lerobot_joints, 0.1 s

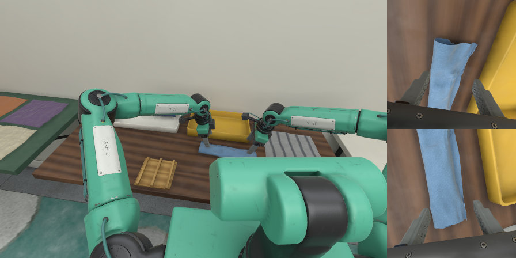R joints 118 31 -122 98 -70 55 -28, 637 -109 75, 18 22 -96, 98 -8 17, 70. L joints 113 29 -116 92 -68 58 -41, 652 83 78, 14 -26 -96, 98 -9 17, 70. Torso joints 471. Base. Camera -68 114 698, 78 5 -62, 9 -100 4
{"right_j1.pos": 117.7, "right_j2.pos": 31.1, "right_j3.pos": -121.5, "right_j4.pos": 98.4, "right_j5.pos": -70.4, "right_j6.pos": 54.9, "right_j7.pos": -28.2, "right_grip.pos": 64, "left_j1.pos": 113.5, "left_j2.pos": 28.7, "left_j3.pos": -116.3, "left_j4.pos": 92.4, "left_j5.pos": -67.9, "left_j6.pos": 58.3, "left_j7.pos": -40.7, "left_grip.pos": 64, "t1.pos": 471.4, "forward.pos": 0.0, "left.pos": 0.0, "turn_left.pos": 0.0}

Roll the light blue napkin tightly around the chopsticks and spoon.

{"right_j1.pos": 117.8, "right_j2.pos": 31.5, "right_j3.pos": -122.2, "right_j4.pos": 99.3, "right_j5.pos": -71.6, "right_j6.pos": 54.2, "right_j7.pos": -27.0, "right_grip.pos": 71, "left_j1.pos": 113.1, "left_j2.pos": 28.6, "left_j3.pos": -116.9, "left_j4.pos": 92.9, "left_j5.pos": -68.9, "left_j6.pos": 57.6, "left_j7.pos": -40.0, "left_grip.pos": 64, "t1.pos": 471.3, "forward.pos": 0.1, "left.pos": 0.0, "turn_left.pos": 0.0}
